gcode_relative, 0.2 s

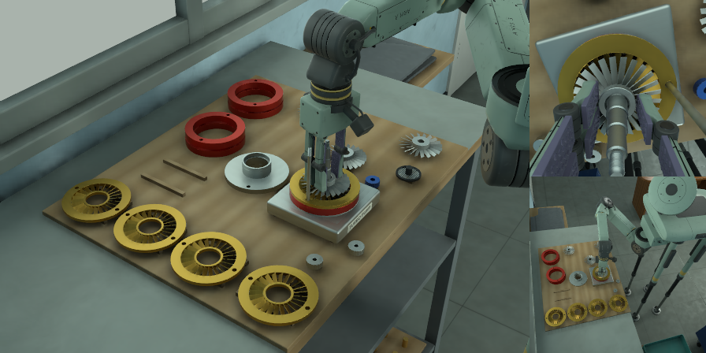R 514 76 91, 0 0 -100, -26 -97 0, 35. Base. Camera 23 911 780, 48 -65 -59, -81 -59 -1

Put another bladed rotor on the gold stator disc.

G91 G1 X0.0 Y0.0 Z0.0 A0.0 B0.0 C0.0 S42.0
